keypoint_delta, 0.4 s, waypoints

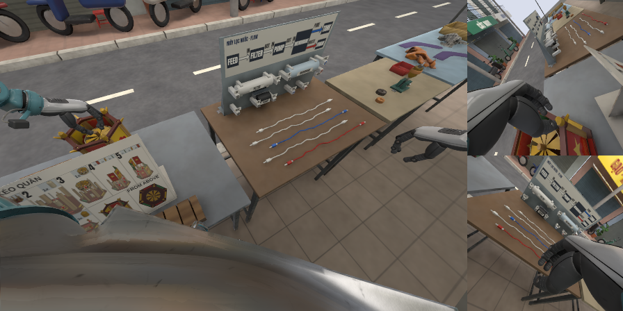R 540 410 282, 1 100 3, -36 -2 93, 21, tips 15 29 124, 24 65 125, 6 65 125. L -491 401 386, 0 100 0, -57 0 -82, 20, tips 15 -29 125, 24 -64 126, 7 -64 125. Base. Head 15 56. Camera 648, 0 83 56, 100 0 0

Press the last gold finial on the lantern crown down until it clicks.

R500500500502500496498500504t500500500i500500500m500500500 L508493497497501497503501504t500505500i500496500m500495500 B500500500 E499500
